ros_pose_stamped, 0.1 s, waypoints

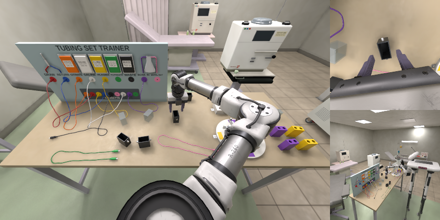R 784 -71 96, 0 0 -100, 11 -99 0, 62. Base. Head 0 45. Camera 251 0 628, 71 0 -71, 0 -100 0
pose: {position: {x: 0.7843, y: -0.0709, z: 0.0961}, orientation: {x: 0.999, y: 0.054, z: 0.001, w: 0.002}}
gripper: {position: 0.0618}
base: {forward: 0.0000, left: 0.0000, turn_left: 0.000}
head: {pan: 0.001, tilt: 0.786}

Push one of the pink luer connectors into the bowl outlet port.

pose: {position: {x: 0.7846, y: -0.0710, z: 0.0969}, orientation: {x: 0.999, y: 0.054, z: 0.001, w: 0.002}}
gripper: {position: 0.0718}
base: {forward: -0.0001, left: 0.0002, turn_left: 0.000}
head: {pan: 0.003, tilt: 0.786}
